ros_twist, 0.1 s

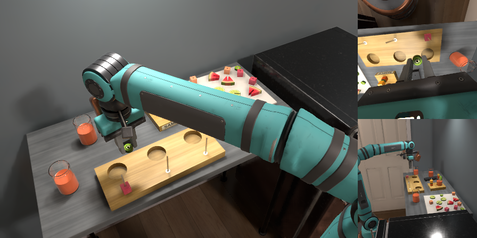R 440 341 1043, 0 -1 -100, -33 94 -1, 25. Base. Camera -83 330 1625, 69 -18 -70, -29 -96 -5

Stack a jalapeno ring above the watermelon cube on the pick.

twist: {linear: {x: -0.057, y: 0.042, z: 0.004}, angular: {x: -0.01, y: -0.01, z: -0.13}}
gripper: {position: 0.021}
cmd_vel: {linear: {x: 0.000, y: 0.000}, angular: {z: 0.00}}
